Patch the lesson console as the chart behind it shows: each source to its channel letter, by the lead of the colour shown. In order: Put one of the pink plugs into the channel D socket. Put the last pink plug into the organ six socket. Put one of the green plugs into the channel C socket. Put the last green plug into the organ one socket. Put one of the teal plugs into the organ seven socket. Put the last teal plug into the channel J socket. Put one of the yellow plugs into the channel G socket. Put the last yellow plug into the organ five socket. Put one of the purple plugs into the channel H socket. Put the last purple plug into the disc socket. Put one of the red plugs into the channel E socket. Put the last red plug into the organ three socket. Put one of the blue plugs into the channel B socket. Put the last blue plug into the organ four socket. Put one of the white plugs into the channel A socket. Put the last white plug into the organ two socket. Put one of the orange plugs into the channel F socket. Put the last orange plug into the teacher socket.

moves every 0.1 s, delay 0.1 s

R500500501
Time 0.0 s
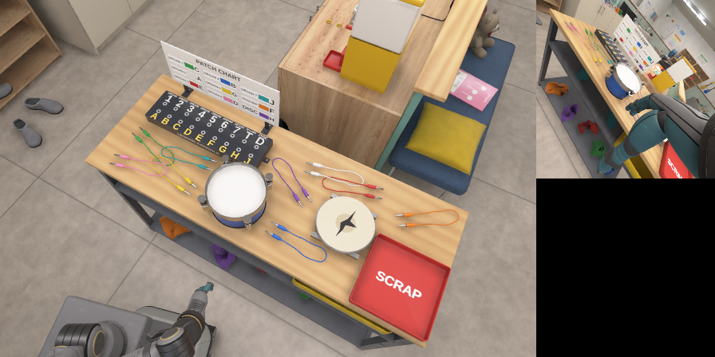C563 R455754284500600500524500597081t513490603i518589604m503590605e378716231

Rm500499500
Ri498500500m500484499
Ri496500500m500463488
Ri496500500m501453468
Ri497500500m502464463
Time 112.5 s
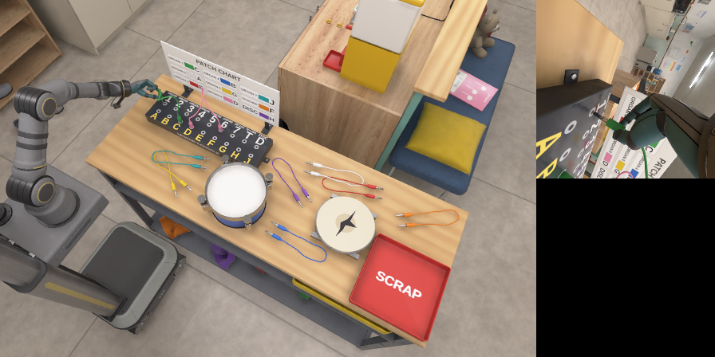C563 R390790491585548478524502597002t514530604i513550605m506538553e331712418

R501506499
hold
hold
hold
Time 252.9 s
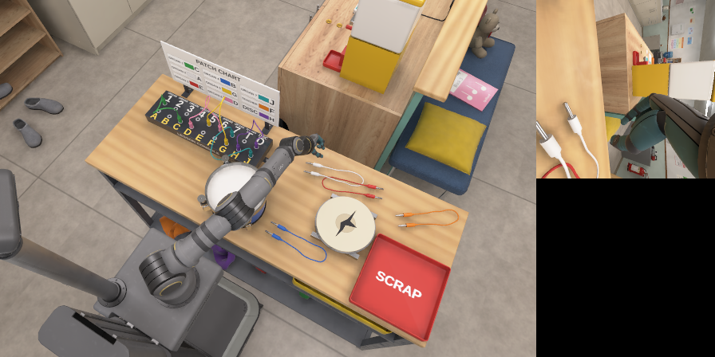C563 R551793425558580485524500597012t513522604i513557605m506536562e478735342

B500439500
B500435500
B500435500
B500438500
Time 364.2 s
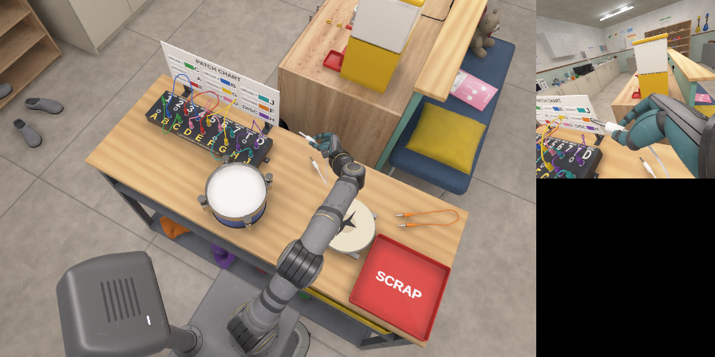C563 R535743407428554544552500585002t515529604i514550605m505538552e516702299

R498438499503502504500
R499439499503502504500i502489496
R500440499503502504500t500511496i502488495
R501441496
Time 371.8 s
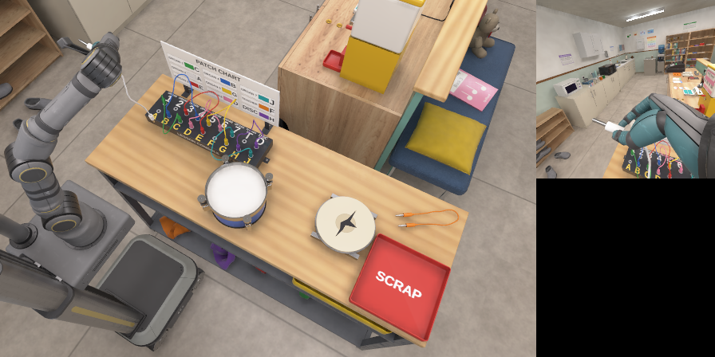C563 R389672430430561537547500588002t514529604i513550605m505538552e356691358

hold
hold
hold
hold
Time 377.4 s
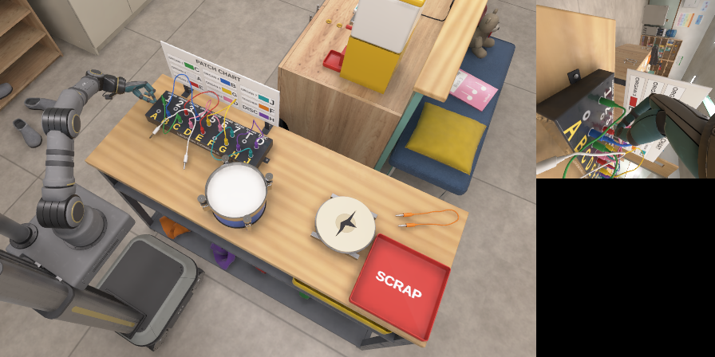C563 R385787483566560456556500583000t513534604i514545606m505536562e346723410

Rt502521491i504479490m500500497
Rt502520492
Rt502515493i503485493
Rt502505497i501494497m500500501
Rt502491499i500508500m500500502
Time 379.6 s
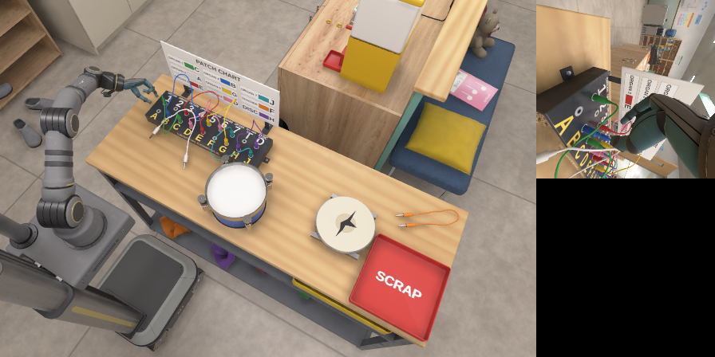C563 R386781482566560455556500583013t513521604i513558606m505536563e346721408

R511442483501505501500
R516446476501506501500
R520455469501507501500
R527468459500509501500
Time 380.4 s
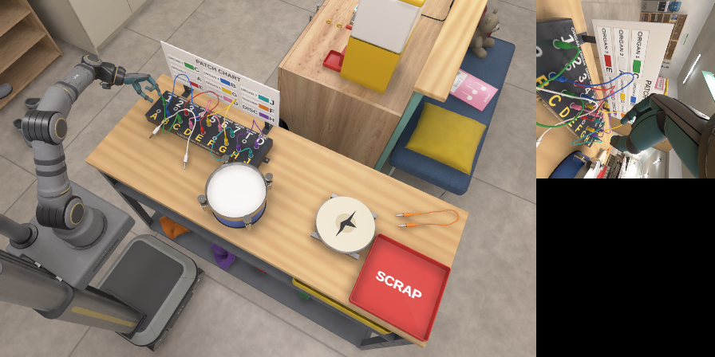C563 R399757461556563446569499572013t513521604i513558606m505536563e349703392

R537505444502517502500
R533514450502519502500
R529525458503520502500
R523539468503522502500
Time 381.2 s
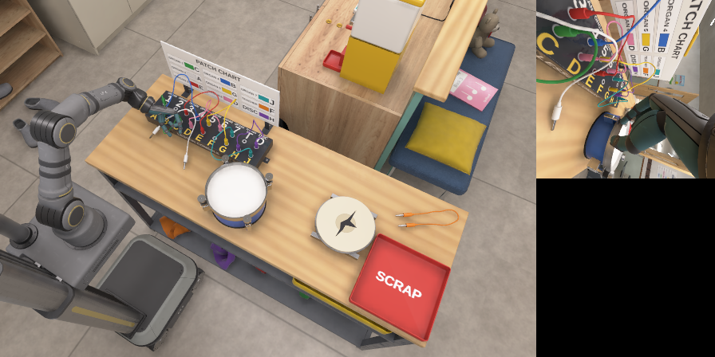C563 R415777435525568431594500535013t513521604i513558606m505536563e356703390

R508559491503517501500
R505550494502512500500
R503539496502507500500
R501525498501504500500
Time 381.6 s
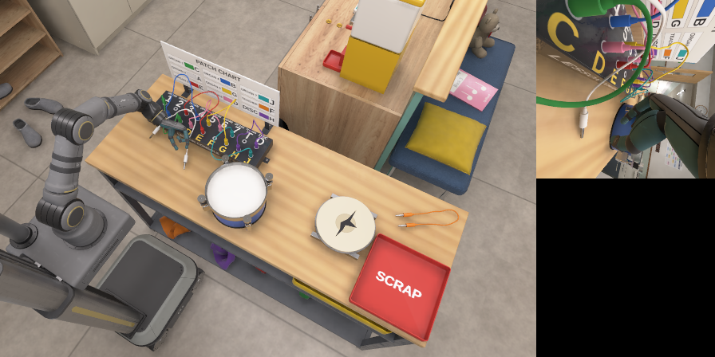C563 R417795432512570430599500517013t513521604i513558606m505536563e362713399

R501513499
hold
hold
hold
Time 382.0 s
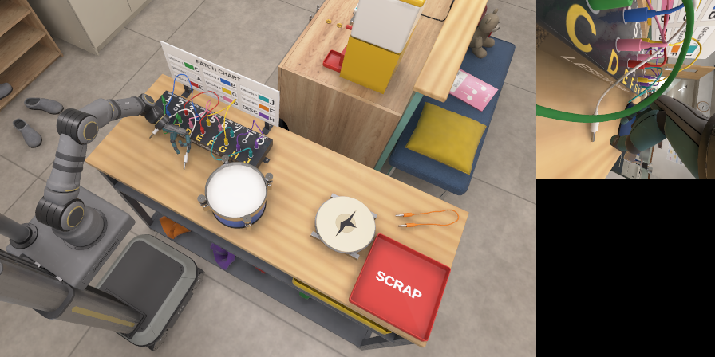C563 R417800432510571430599500514013t513521604i513558606m505536563e363717402

R500495499
R500491499
R500491500
hold
R501502500
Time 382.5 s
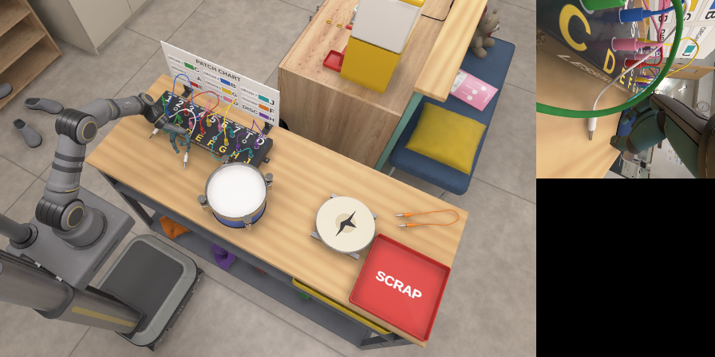C563 R417798432510571430599500514013t513521604i513558606m505536563e362716401

R501508500
R501508499
hold
hold
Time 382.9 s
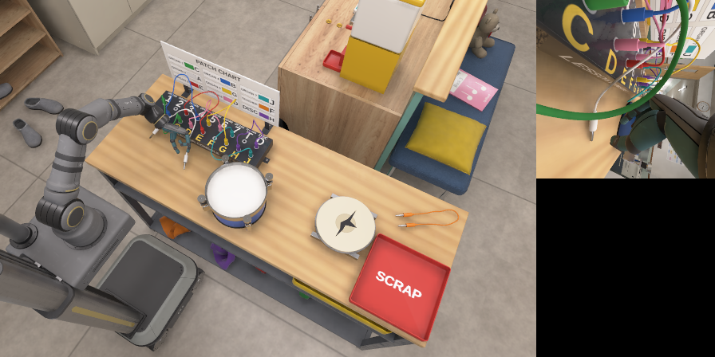C563 R417800432510571430599500514013t513521604i513558606m505536563e363717402

hold
R500500500
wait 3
R500500500
hold
hold
R500495500
R500491500
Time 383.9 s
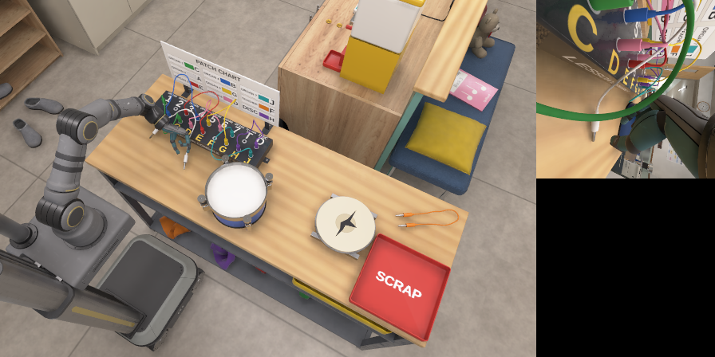C563 R417800432510571430599500514013t513521604i513558606m505536563e363717402

R500491500
R501495500
R501503500
R501508500
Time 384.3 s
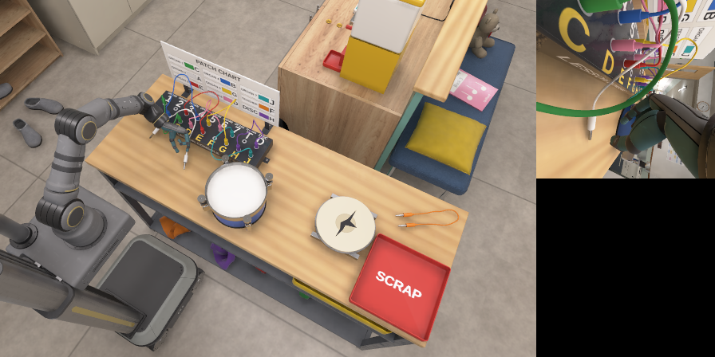C563 R417798432510571430599500514013t513521604i513558606m505536563e362716401

hold
R500505500
hold
hold
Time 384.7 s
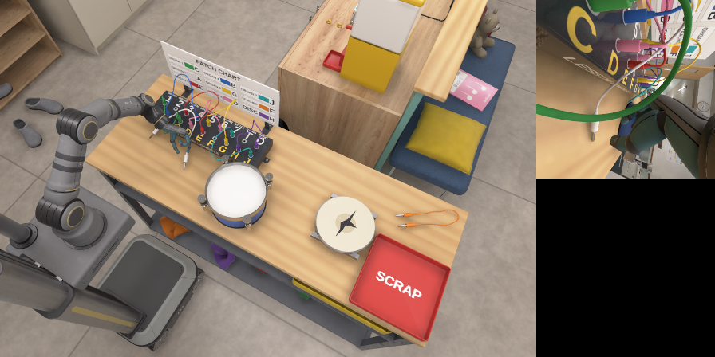C563 R417800432510571430599500514013t513521604i513558606m505536563e362717402

hold
R501495499
R501491499
R501490499
R501495500
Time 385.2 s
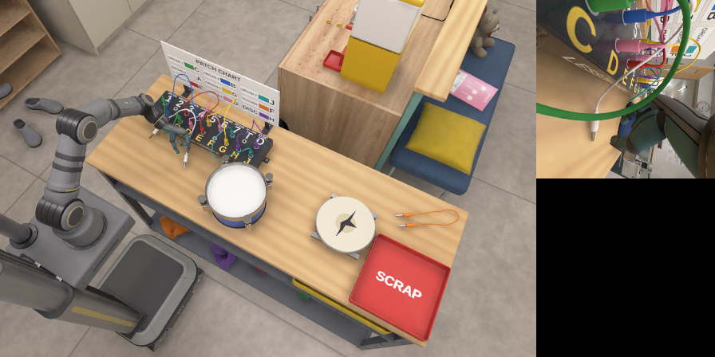C563 R417799432510571430599500514013t513521604i513558606m505536563e362716402

R500502500
R500508500
R500508500
hold
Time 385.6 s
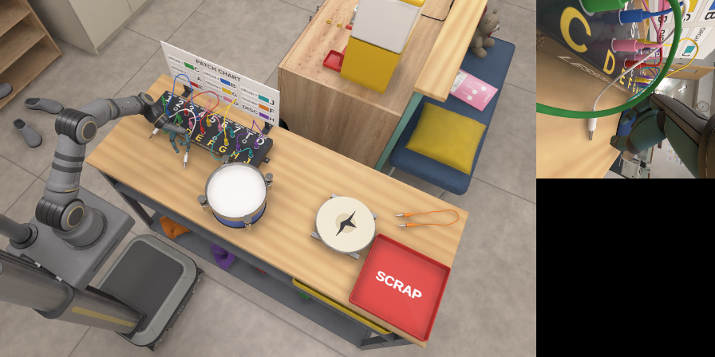C563 R417799432510571430599500514013t513521604i513558606m505536563e362716402

hold
hold
hold
R501495499
R501491499
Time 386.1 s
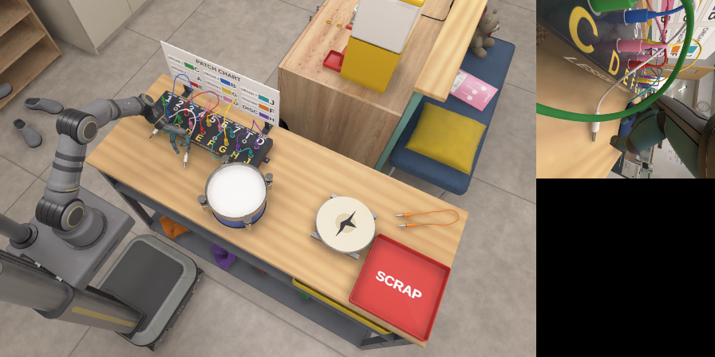C563 R417800432510571430599500514013t513521604i513558606m505536563e362717402

R501491499
hold
R500502500
R500508500
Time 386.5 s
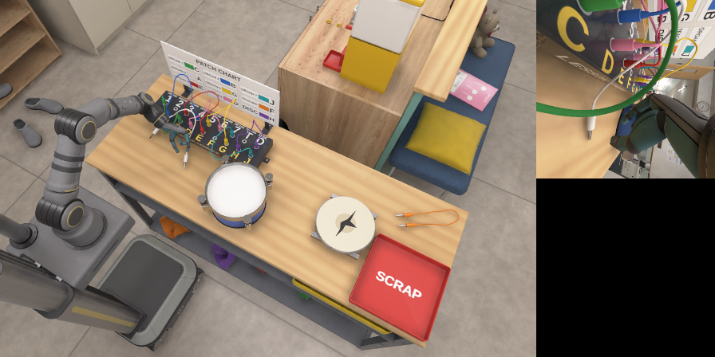C563 R417798432510571430599500514013t513521604i513558606m505536563e362716401

R500508500
hold
hold
hold
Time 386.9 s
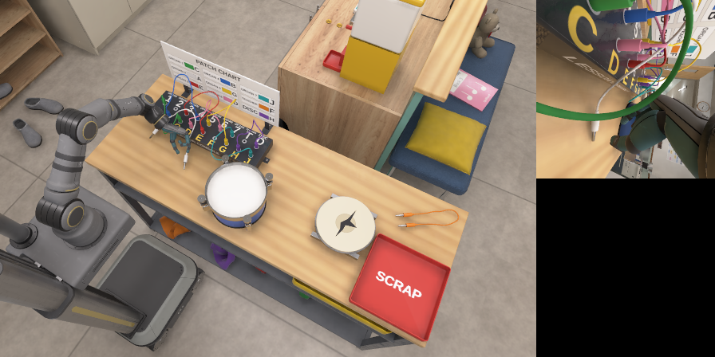C563 R417800432510571430599500514013t513521604i513558606m505536563e362717402

R501495500
R501491500
R501491500
hold
R500503500
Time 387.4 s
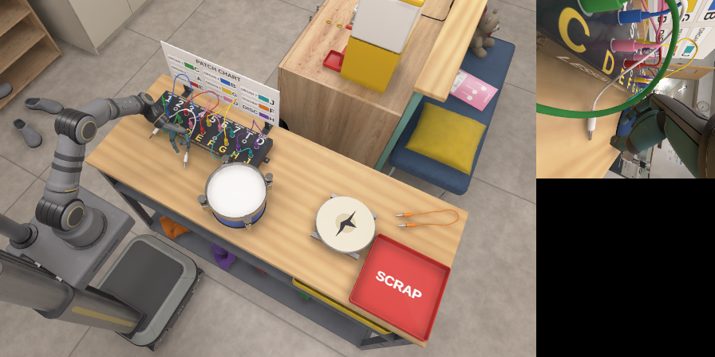C563 R417798432510571430599500514013t513521604i513558606m505536563e362716401

R500508500
R500509500
hold
hold
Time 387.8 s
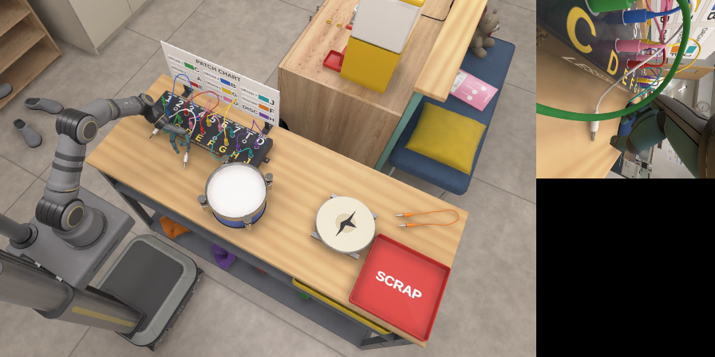C563 R417800432510571430599500514013t513521604i513558606m505536563e362717402

R501500499
hold
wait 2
R500495500
R500491500
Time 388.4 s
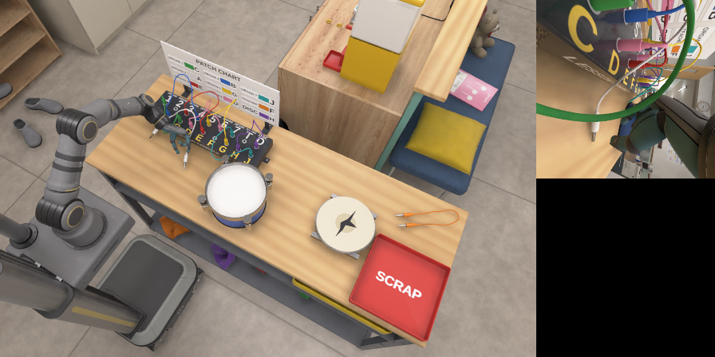C563 R417800432510571430599500514013t513521604i513558606m505536563e362717402

R500491500
hold
R501502500
R501508500
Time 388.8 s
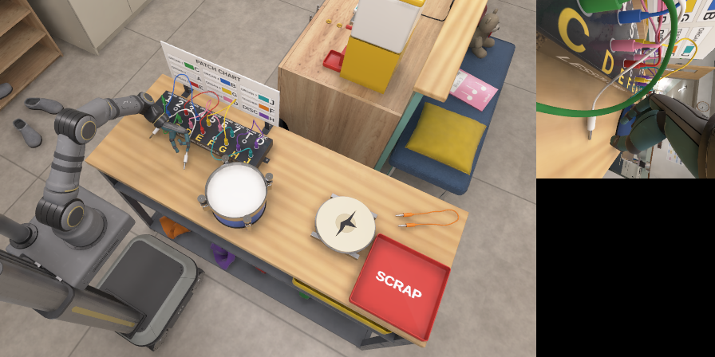C563 R417798432510571430599500514013t513521604i513558606m505536563e362716401

R501508500
hold
R500502499
hold
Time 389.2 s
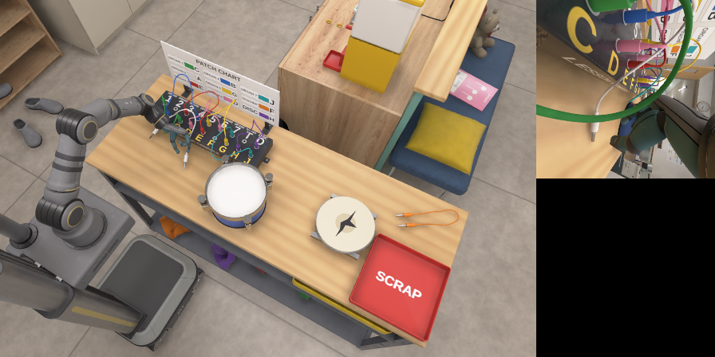C563 R417800432510571430599500514013t513521604i513558606m505536563e362717402

hold
hold
R501502499504503501500
R502505498508506501500
R502509497513510501500
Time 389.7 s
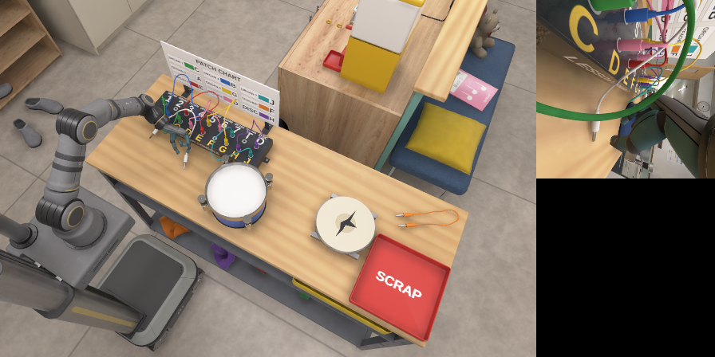C563 R417800432510571431599500514013t513521604i513558606m505536563e362717402

R502511496515512501500
R502512495516513501500
R502514495516513500500
R502515496513510500500
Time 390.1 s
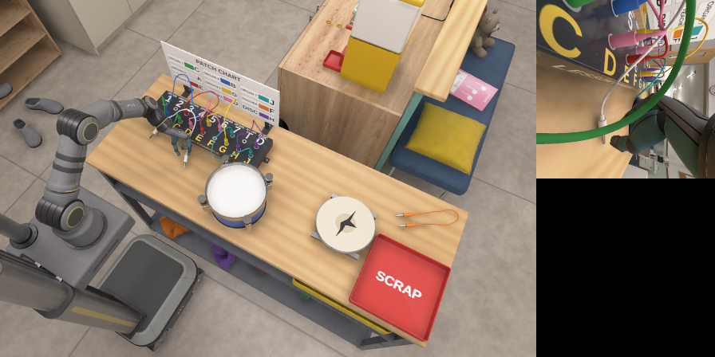C563 R417804431501581441600500502013t513521604i513558606m505536563e364716401

R501516497509507500500
R501516498
R500514499
R500510500
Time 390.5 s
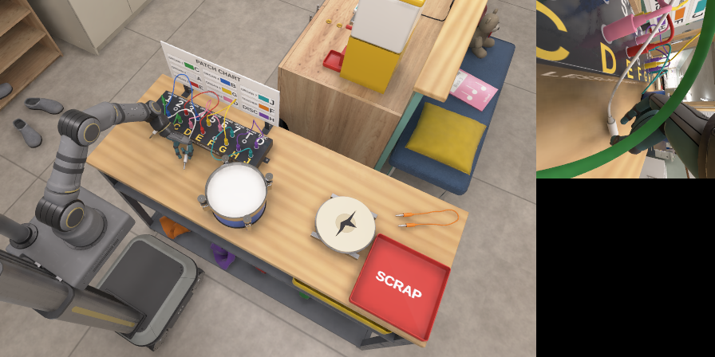C563 R417809431496587452600500493013t513521604i513558606m505536563e365716400

hold
hold
hold
Rt500503500i499496500
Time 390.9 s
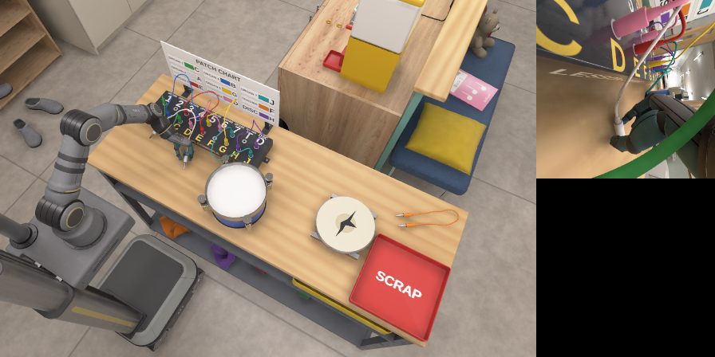C563 R417812431496588452600500492013t513521604i513558606m505536563e365717401

Rt500505500i500494500
Ri500493500
Rt500504500i501493500
Rt500504500i501493500
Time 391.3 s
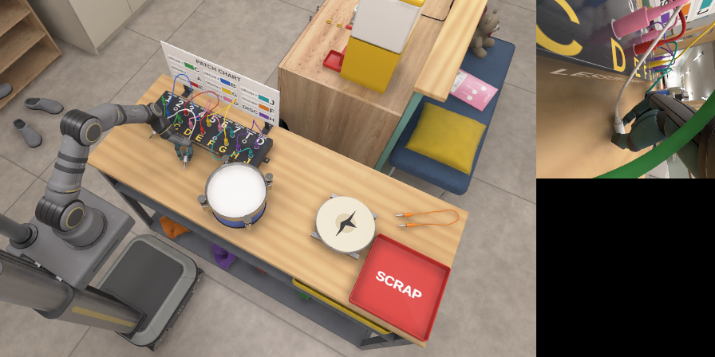C563 R417812431496588452600501492006t513525604i513552606m505536563e365717401

Rt500504500i501493499
Rt500505498i501492497
Rt502515495i503483493m500500498
Rt503525489i505476487m500500497
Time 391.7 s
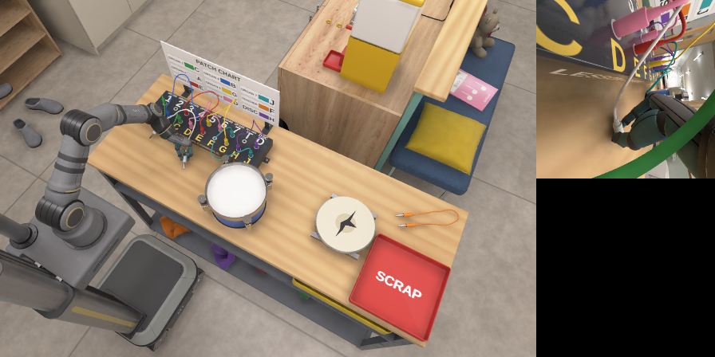C563 R417812431496588452600501492004t513526605i513548606m505536563e365717401

Rt504527488i505475486
Rt503527488i504474486m500500497
Ri505474487m500500497
hold
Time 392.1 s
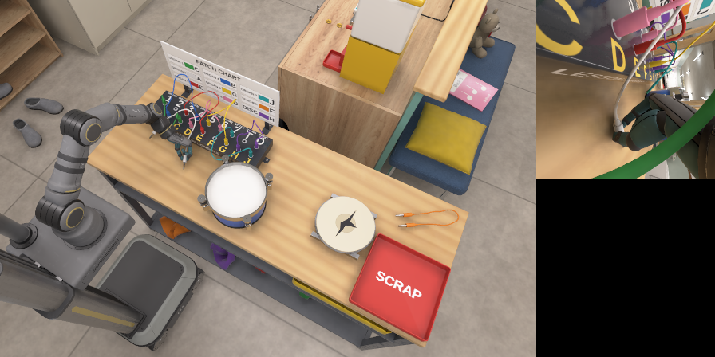C563 R417812431496588452600501492002t512528604i514547605m506537559e365717401

Rt504526488m500500497
hold
hold
R501492500i505473486m500500498e502496496
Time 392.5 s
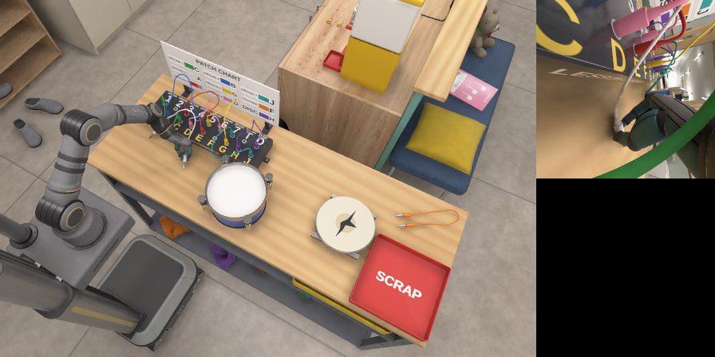C563 R417812431496588452600501492001t512528604i514548606m506537556e365717401

R500484500500499500500e501492493
R498475502499498500500
R495468505498495500500m500501498
R492461509496492500500
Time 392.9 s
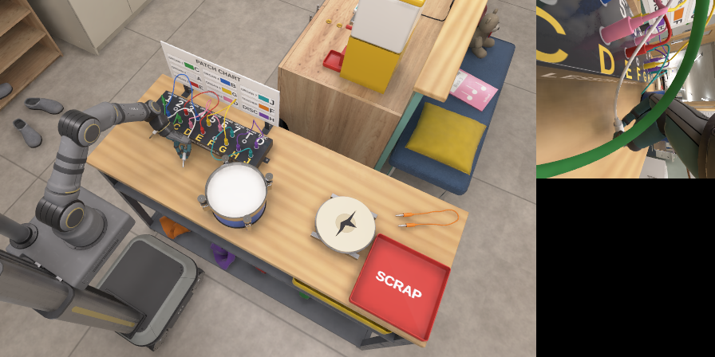C563 R417807431496587452600500493002t512528604i514548606m506537554e366715399

R488455512494489500500
R483449516492486500500
R480446520491483499500
R477444523490480498500
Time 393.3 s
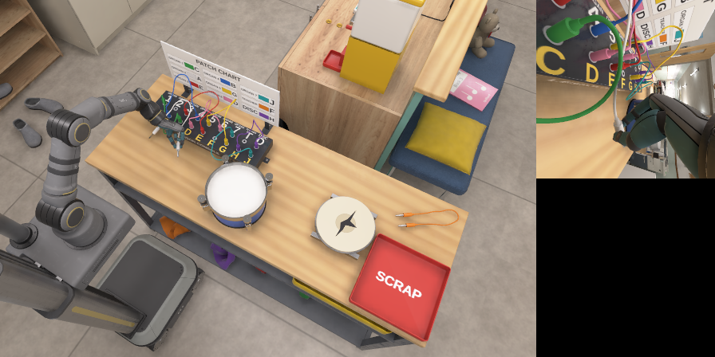C563 R413792435503584446600500506002t512528604i514548606m506538553e362709396

R476443525489479497500
R477442526489478496500
R478442526490479494500
R479441526491479492500
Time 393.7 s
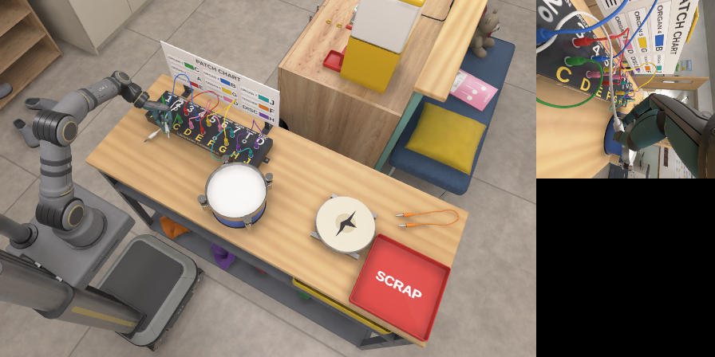C563 R406774443520577439596499530002t512528604i514548606m506538553e356705392

R480442526491479490500t505525489
R481441527492480489500
R483442527493480488500
R485441525495481487500
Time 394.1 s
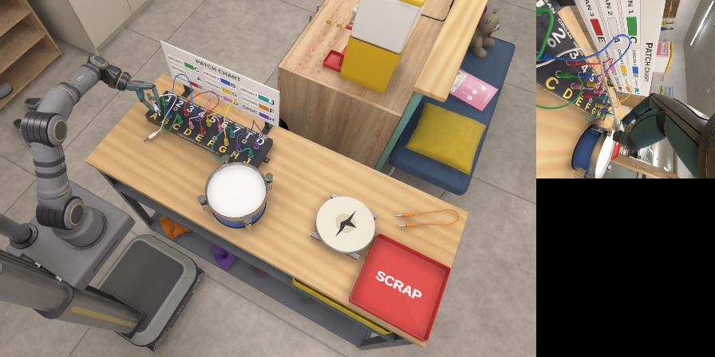C563 R400754452542568440586493551002t513528604i514548606m506538553e350702390

R487441522497482487500
R491441518499483487500
R494440514500484488500
R497440510502486488500
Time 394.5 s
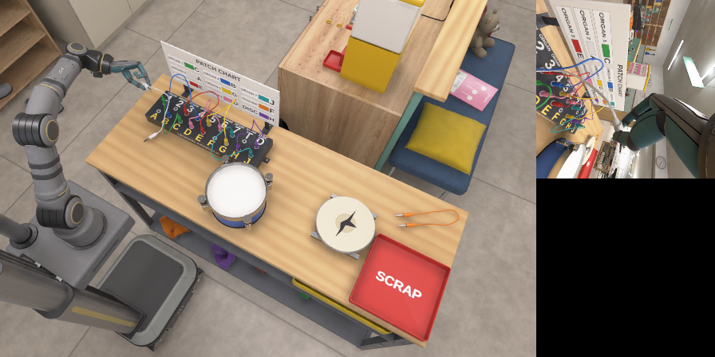C563 R396735459562558448572484568002t513528604i514548606m506538553e347700387

R499440507504487489500
R501439505505487489500
R502439504506487490500
R503439504506488490500
